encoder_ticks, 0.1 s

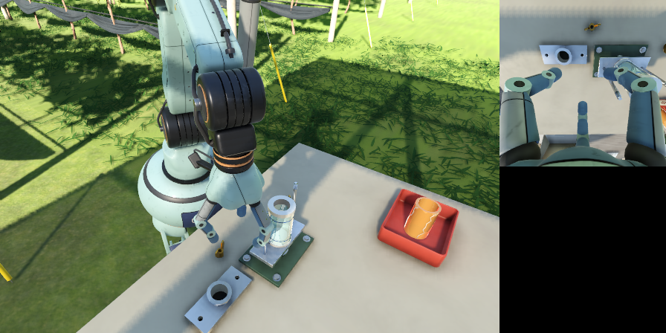R joints 7 -3 107 2 65 -91, 380 -44 171, 0 1 -100, 12 99 1, 72, tips 0 -44 146, 38 22 147, -38 22 146. Torso joints 143. Camera 705 -198 581, -70 39 -60, 49 87 0
2132,2011,3265,2072,2787,1009,72,0,-44,146,38,22,147,-38,22,146,143

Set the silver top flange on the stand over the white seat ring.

2188,2060,3281,2080,2721,948,72,0,-44,146,38,22,146,-38,22,146,143
